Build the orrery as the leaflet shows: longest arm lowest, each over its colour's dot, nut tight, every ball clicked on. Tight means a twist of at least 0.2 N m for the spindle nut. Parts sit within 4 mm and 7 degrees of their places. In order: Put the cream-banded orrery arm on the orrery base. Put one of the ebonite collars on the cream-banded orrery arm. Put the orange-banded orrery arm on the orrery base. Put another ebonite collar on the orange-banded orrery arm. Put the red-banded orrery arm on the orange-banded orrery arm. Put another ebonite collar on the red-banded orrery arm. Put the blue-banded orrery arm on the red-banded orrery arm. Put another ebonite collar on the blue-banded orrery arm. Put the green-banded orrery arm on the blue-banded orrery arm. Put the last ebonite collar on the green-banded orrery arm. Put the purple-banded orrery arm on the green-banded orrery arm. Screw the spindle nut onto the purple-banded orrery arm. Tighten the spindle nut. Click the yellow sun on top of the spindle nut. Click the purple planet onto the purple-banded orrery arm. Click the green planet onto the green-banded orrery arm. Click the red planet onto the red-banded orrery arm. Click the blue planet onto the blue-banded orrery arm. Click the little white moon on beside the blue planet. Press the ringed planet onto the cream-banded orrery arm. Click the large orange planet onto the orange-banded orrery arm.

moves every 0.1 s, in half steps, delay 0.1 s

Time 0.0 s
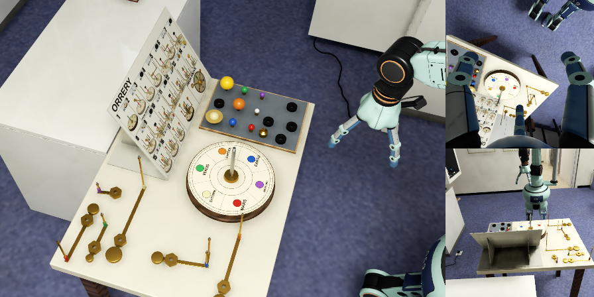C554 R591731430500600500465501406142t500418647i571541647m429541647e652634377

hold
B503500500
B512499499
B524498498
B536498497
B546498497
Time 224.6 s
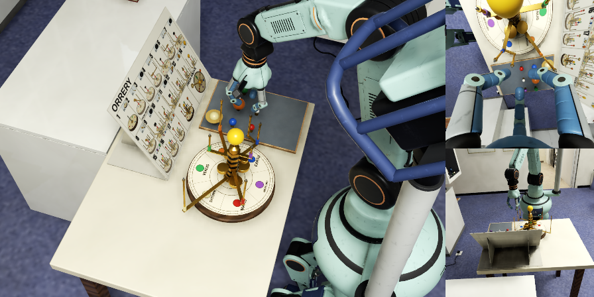C554 R527754477500600499443501582034t500475646i522512646m478513646e571639424

R530544590503478500500t500509497i489494495m511494495
R531544591502476499500t500497502i505503503m495503503
R530542590502478499500
R530542590503478500500
R530546590503478500500
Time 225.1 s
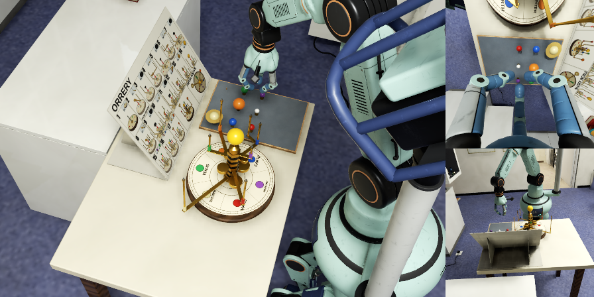C554 R535765502500600499427501568022t500480646i516510645m484510646e566647442

R528552588502478499500t500499500
R524560579502480499500
R521572564503484500500
R515580546503488500500
R508584529502492499500
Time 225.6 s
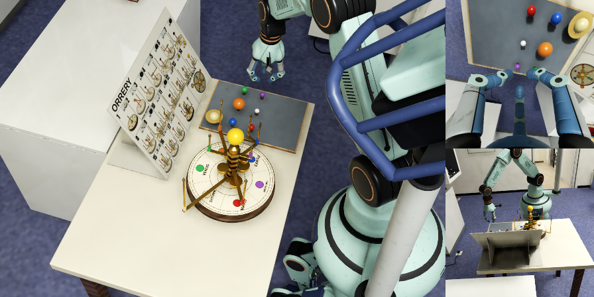C554 R542780523500600499416501554028t500478646i519511647m481511647e564661461

R504578517502496499500
R502564506
R502540499
R500518497
hold
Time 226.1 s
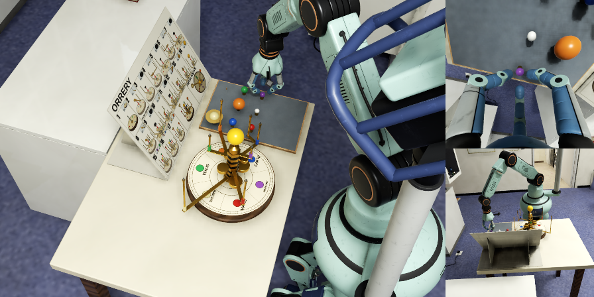C554 R543798528501600500413501550028t500478646i519511647m481511647e562672471

hold
hold
R501508502
R500518503
R500524503
R500522500501500502500
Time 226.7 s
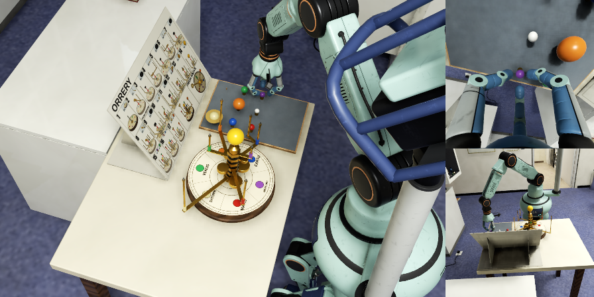C554 R543801528501600500414500550028t500478646i519511647m481511647e561673472

R499518498
R500510500
R500504500
hold
hold
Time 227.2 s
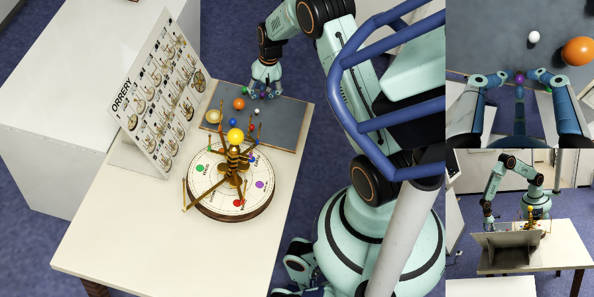C554 R543805528500600500414500550028t500478646i519511647m481511647e561675473

Rt500505500i496497500m504497500
hold
Rt500505500i496497500m505497500
Rt500505500i495498500m505498500
Rt500505500i495498500m505498500
Rt500503500i498499500m503499500
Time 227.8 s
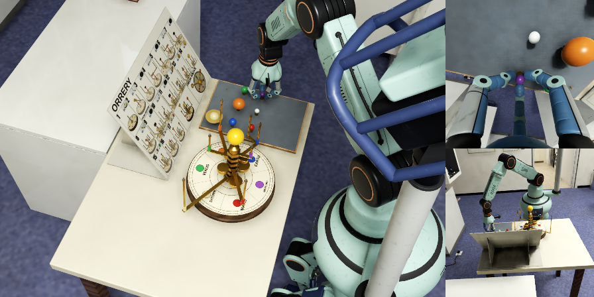C554 R543805528500600500414500550017t500484647i515508647m486508647e561675473

Rt500505498i493495496m508495496
Rt500510494i486491491m514491491
Rt500515491i481489487m519488487
Rt500514492m519489488
Ri482490489
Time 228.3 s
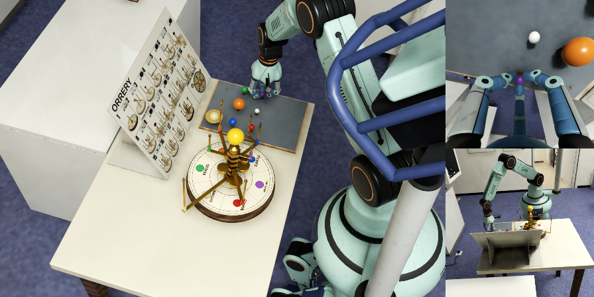C554 R543805528500600500414500550012t500486646i513507646m488507646e561675473

Rm518490488
hold
R500498500
R500484500
R500466500
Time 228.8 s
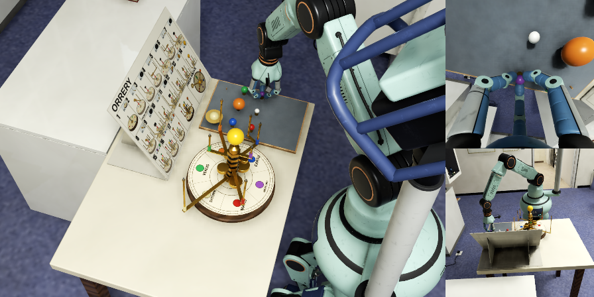C554 R543804528500600500414500550012t500486646i513507646m488507646e561675473

R499448496
R499434491
R498430484
R496432473
R491428453500498500500
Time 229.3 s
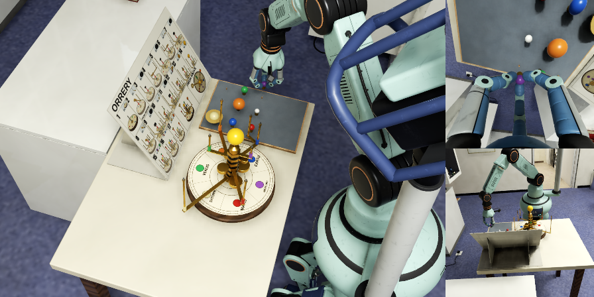C554 R543788525500600501414499550012t500486646i513507646m488507646e563666466

R486426432497494500500
R482432417497494500500
R482440410500494500500
R481446405500494500500
R482446402497494500500
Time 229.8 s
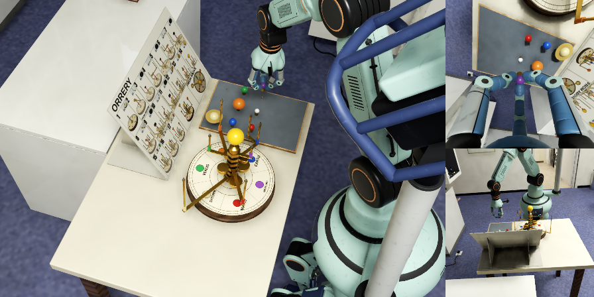C554 R539770505499600501411499546012t500486646i513507646m488507646e566650448

R481446405497494500500
R481446405497494500500
R481448405498494501500
R481448405498494501500
R480446404499494498500
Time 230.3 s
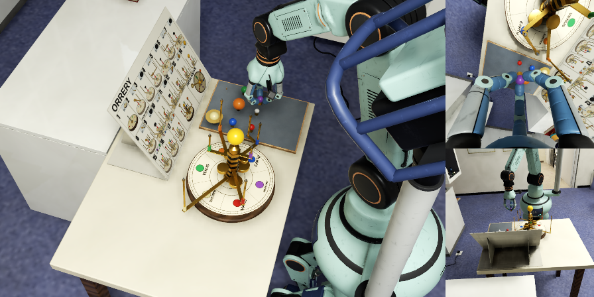C554 R534755479499600501409499541012t500486646i513507646m488507646e573639425

R480446404499494498500
R480450404497494500500
R480458404497494500500
R482492412498494501500
R485528427
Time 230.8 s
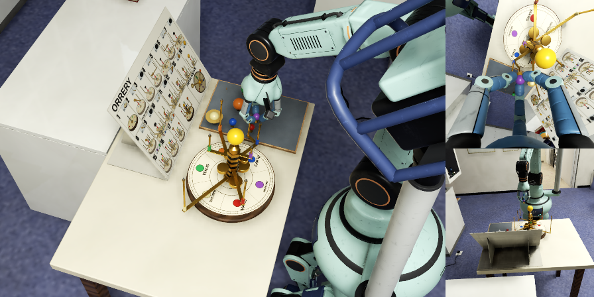C554 R529743453500600502407499536012t500486646i513507646m488507646e586634407

R491546457497498500500
R496548483
R498530497
hold
R500502500
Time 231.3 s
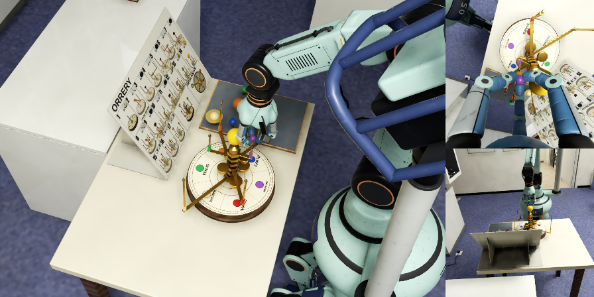C554 R527752445500600501406500535012t500486646i513507646m488507646e585634409

hold
hold
R500502500
R502504499
R500506497
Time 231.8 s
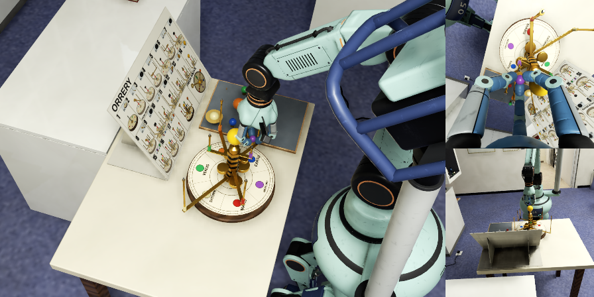C554 R528753445500600501406499535012t500486646i513507646m488507646e585634409

R499508498
R500510500
R500510500
R500510500
R500510500
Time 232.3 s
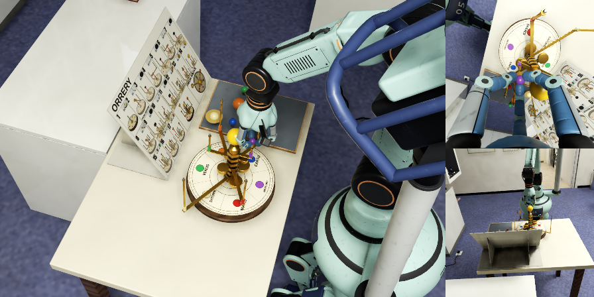C554 R527755445500600501406499535012t500486646i513507646m488507646e583635410

R500508500
hold
hold
hold
R500506500t500522487i474486481m526485481
R500512500t500528481i466481471m533481471
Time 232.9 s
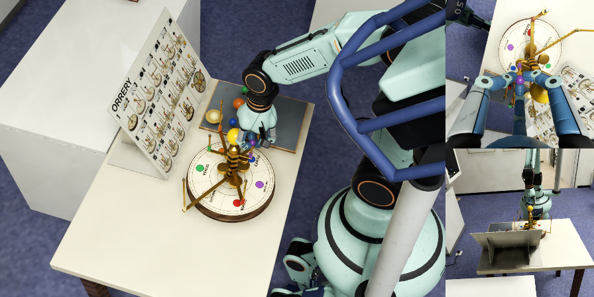C554 R528757445500600501406499535012t500486646i513507646m488507646e582635410

R500514500t500528480i466481470m534481470
R500518500
R498516501
hold
R498506501
R500498500
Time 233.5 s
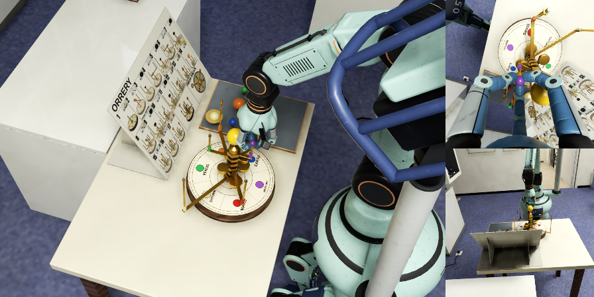C554 R528757445499600501406499535011t500487645i512507645m488506645e582635411

R500498500
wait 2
R498498501t500515492i481489488m519489488
Rt500501500i499500500m501500500
Rt500498500i501501500m498501500
Rt500497500i503502500m497502500
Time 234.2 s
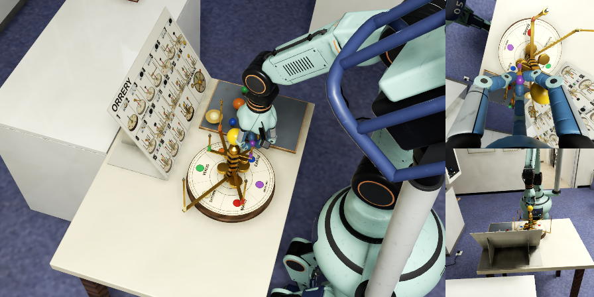C554 R528757445500600501406499535014t500485646i514507646m487507646e582635410

Rt500498499
R500500500
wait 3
Rt500499501i501501500m498501500
R500488500t500498501m498502500
R500470500t500498501i502502500
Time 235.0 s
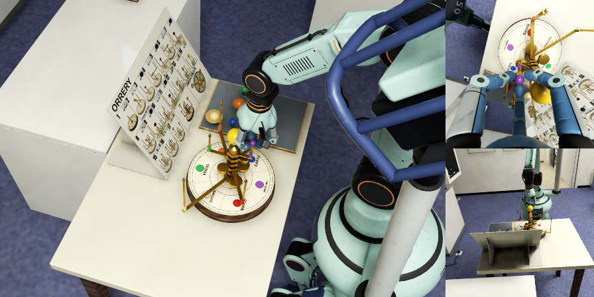C554 R528757445500600501406499535020t500482645i516509646m484509646e582635410

R501450504t500498501i501501501m499501501
R500434514i501501501m499501501
R501442539
R500472569t500499500
R500508589t500496500i503502500m497502500
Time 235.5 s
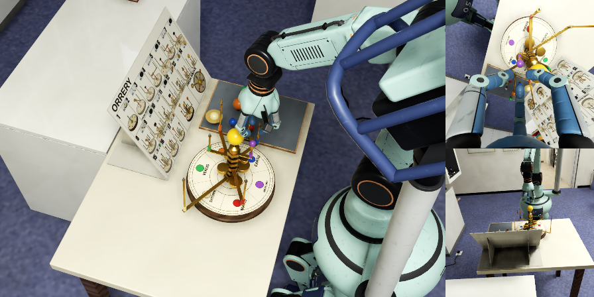C554 R528744449499600501406499535025t500480647i518510647m482511647e588634406

R500534593500500500500
R500548593
R501554590
R501556590m499500500
R501554590
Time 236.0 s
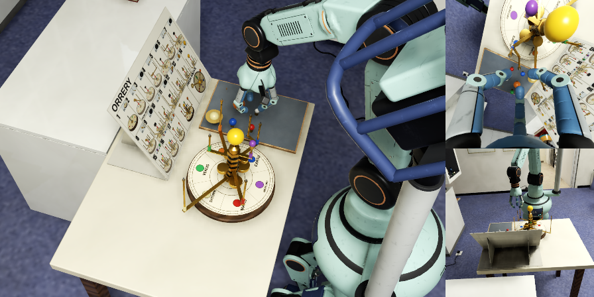C554 R528752473499600500406500535032t500476647i521512647m479512647e574638420

R502554592
R502554592
R501554590
R501556590
R501556590
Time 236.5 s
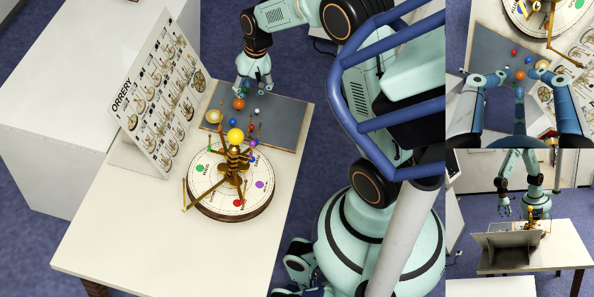C554 R528766498500600500406500535033t500476647i521512647m479512647e564647441

R501554590
R501556590
R501560588
R501566578500500500500
R499574564
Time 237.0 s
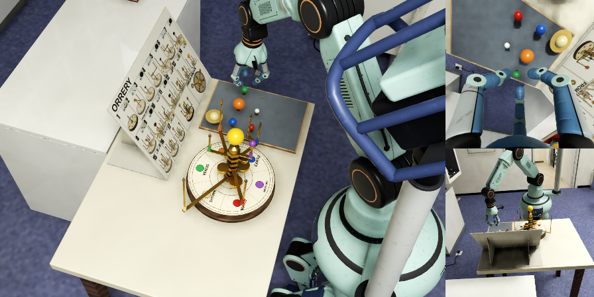C554 R529781522500600500406500535033t500476647i521512647m479512647e558663461

R500572544
R499562523
R499542508
R498520501
hold
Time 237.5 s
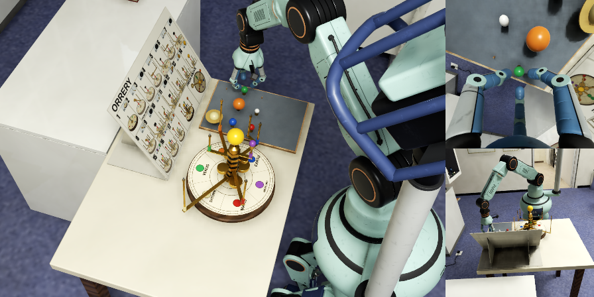C554 R529797532500600499406500535033t500476647i521512647m479512647e556677472

hold
hold
R503510500502500499500
R504518499
R502524499
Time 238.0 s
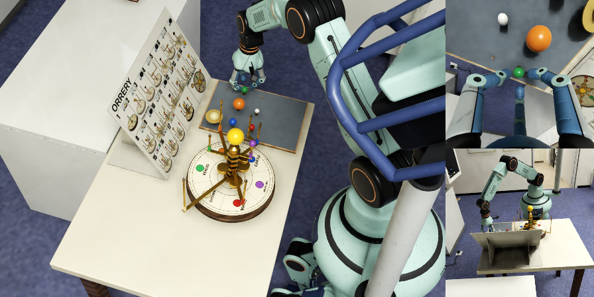C554 R529799532500600500406500535033t500476647i521512647m479512647e555678472

R500524500
R500518500
R500510500
R500504500
hold
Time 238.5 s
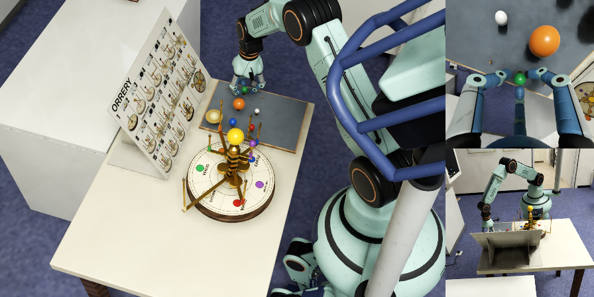C554 R529804532500600500406500535033t500476647i521512647m479512647e555681474

Rt500506500i494497500m506497500
Rt500504499i498499499m502499499
Rt500506497i491495496m509495496
Rt500505500i496497500m505497500
Rt500502501i498499501m502499501
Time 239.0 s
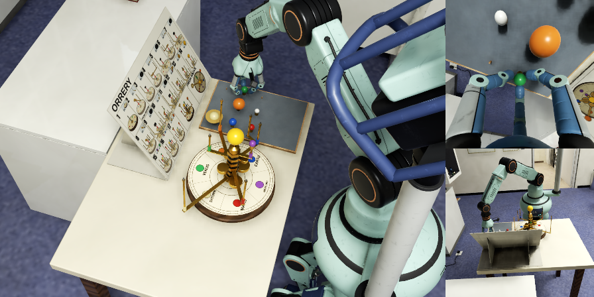C554 R529804532500600500406500535023t500481645i517510645m483510646e554681474

Rt500500499i498499499m502499499
Rt500506496i490495494m509495494
Rt500512494i484491490m516491490
hold
Rt500511495
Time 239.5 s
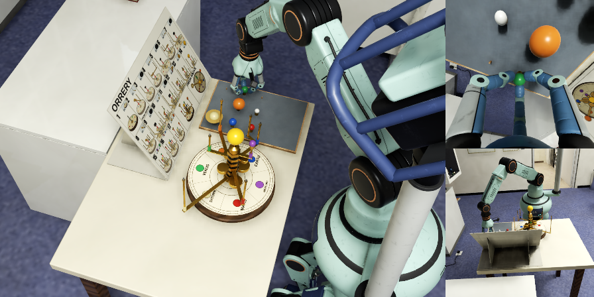C554 R529804532500600500406500535017t500483645i514508645m486508645e554681474

hold
hold
R500484500
R500464500
R500446500
R500434500
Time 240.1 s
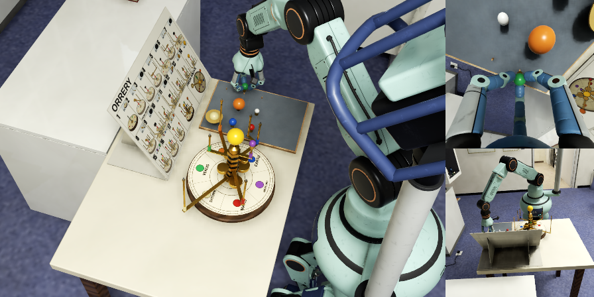C554 R529799532500600500406500535017t500483645i514508645m486508645e555679473

R500430497
R498430494
R495432486500502500500
R492432479500504500500
R485430462500508500500
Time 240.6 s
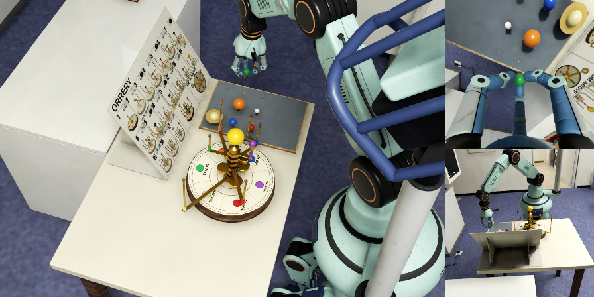C554 R528780530500600501407500536017t500483645i514508645m486508645e558668466

R479430444499510498500
R474436425499514498500
R469446412498516501500
R467454406498518501500
R467456406499518498500
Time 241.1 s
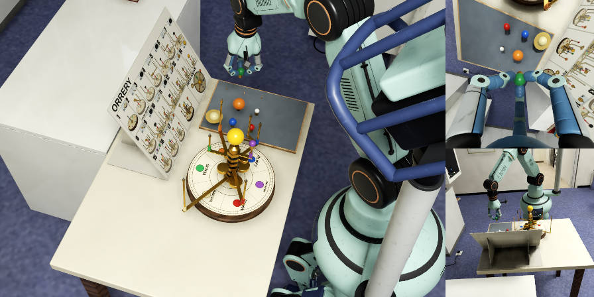C554 R522763511500600501412499547017t500483645i514508645m486508645e560654450

R466456404499518498500
R466456404498518501500
R465456407498518501500
R465456407497518500500
R465458407497518500500
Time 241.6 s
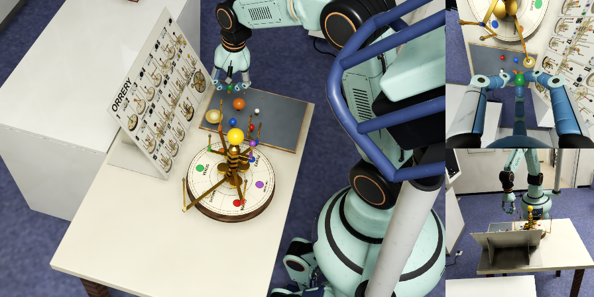C554 R513751486500600502421499561017t500483645i514508645m486508645e564644432

R466458404498518501500
R466460404498518501500
R466468404497518500500
R468504417497516500500
R474538433498512501500
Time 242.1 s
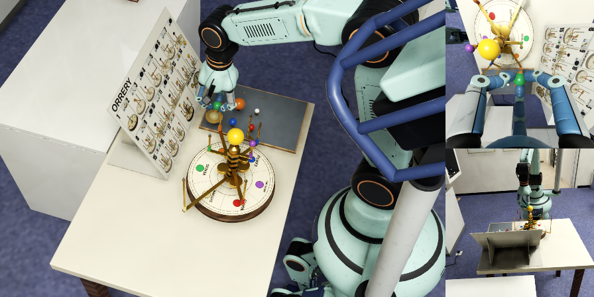C554 R504741460500600502433499574017t500483645i514508645m486508645e569639419

R485552462498508501500
R494548485
R499530498
R500510500
hold
